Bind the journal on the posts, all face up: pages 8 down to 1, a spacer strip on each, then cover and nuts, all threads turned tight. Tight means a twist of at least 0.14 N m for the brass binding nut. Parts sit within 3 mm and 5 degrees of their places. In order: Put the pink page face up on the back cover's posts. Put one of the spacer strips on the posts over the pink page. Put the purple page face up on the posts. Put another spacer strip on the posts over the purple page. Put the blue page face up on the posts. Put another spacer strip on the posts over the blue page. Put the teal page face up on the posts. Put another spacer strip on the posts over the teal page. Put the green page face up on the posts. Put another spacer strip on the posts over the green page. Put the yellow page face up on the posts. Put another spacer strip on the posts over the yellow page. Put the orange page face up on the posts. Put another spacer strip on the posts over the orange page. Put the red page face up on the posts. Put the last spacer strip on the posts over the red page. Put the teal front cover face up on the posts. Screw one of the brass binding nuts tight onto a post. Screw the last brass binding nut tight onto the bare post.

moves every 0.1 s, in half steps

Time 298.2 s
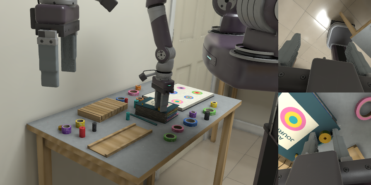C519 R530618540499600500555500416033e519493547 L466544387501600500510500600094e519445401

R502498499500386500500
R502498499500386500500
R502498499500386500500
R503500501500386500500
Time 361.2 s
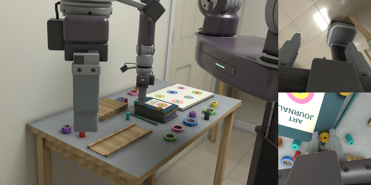C519 R511617553500600500488500401022e517491545 L484544346501600500485500599094e533446372

R502498499500500500511
hold
hold
hold
R504500498500478500500
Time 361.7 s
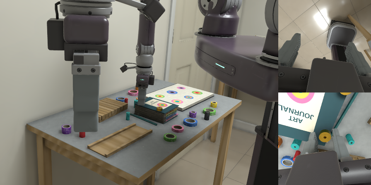C519 R511617553500600500488500401033e517491545 L484544346501600500485500599094e533446372

R504502498500440500500
R503500496500412500500
R503496496498402501500e510500489 Le500500500
R502496499498424501500
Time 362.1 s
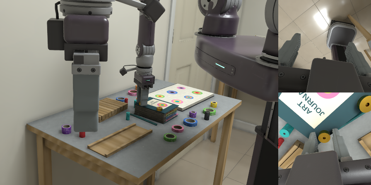C519 R511617552500600500545500411033e518491545 L484544346501600500485500599094e533446372

R503496501501466502500
R502498499501492502480
hold
hold
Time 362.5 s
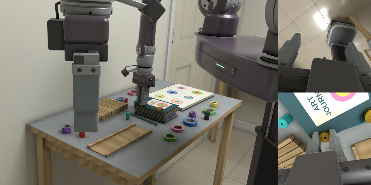C519 R511617552499600500559500419022e519491543 L484544346501600500485500599094e533446372

hold
hold
R502502499
R502504499
hold
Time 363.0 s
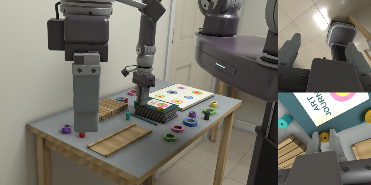C519 R511617552499600500558500419022e519491543 L484544346500600500485500599094e533446372

hold
hold
R502504499500516500500
R502506499500532500500
R502506499500536500500
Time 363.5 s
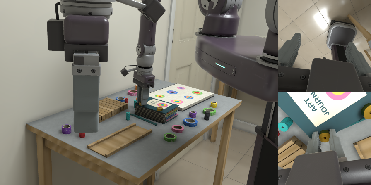C519 R511617552499600500549500413022e518491544 L484544346501600500485500599094e533446372

R502506499500536500500
R502506499500538500500
R502506499499538498500
R502506499499538498500
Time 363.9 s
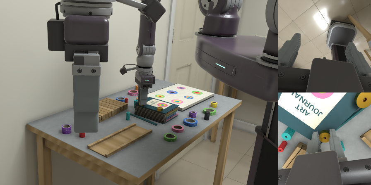C519 R511617552500600500523500403022e517491545 L484544345500600500485500599094e533446372

R502506499500538500500
R502506499500538500500
R502506499500536500500
R502506499500530500500
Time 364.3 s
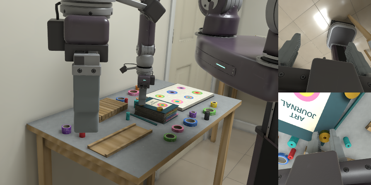C519 R511617552500600500497500400022e517491545 L484544346501600500485500599094e533446372

R501500502500494500500
hold
hold
R502500499
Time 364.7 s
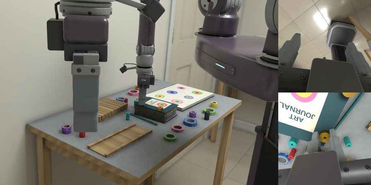C519 R511617553500600500499500400022e517491545 L484544346501600500485500599094e533446372

hold
R502500499500498500513
hold
hold
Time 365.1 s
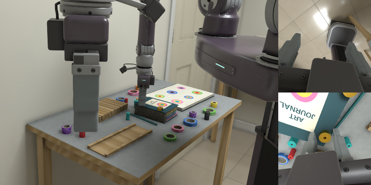C519 R511617553500600500500500400035e517491545 L484544346501600500485500599094e533446372

hold
R502494499
R502484499
R504472498
R502452499
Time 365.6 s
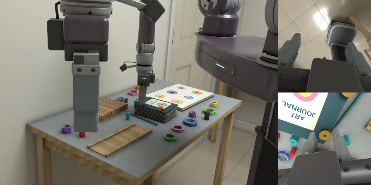C519 R511614553500600500500500400035e517488545 L484544346501600500485500599094e533446372

R502432499500500500540
R506418493500500500540
R510410489500500500540
R516416482498500501519
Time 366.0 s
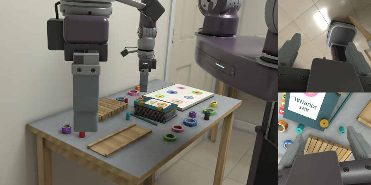C519 R511597552499600501500501400092e518471544 L484544346501600500485500599094e533446372

R519422475
R519434475
R518450478
R513472485
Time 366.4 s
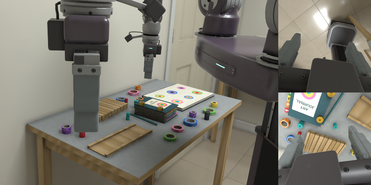C519 R515583547498600500501500400094e523457539 L484544346501600500485500599094e533446372

hold
hold
R504500498
hold
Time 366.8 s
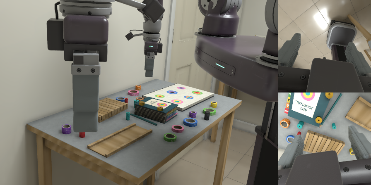C519 R515582547499600500500500400094e523456538 L484544346501600500485500599094e533446372

hold
hold
hold
hold
R500500500
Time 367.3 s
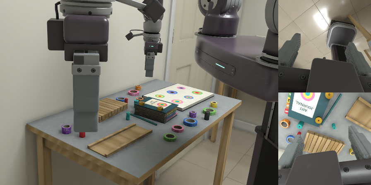C519 R515582547499600500500500400094e523456538 L484544346501600500485500599094e533446372

hold
hold
hold
hold
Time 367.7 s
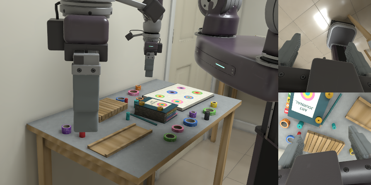C519 R515582547499600500500500400094e523456538 L484544346501600500485500599094e533446372

hold
hold
hold
hold
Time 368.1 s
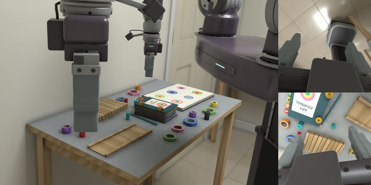C519 R515582547499600500500500400094e523456538 L484544346501600500485500599094e533446372

done
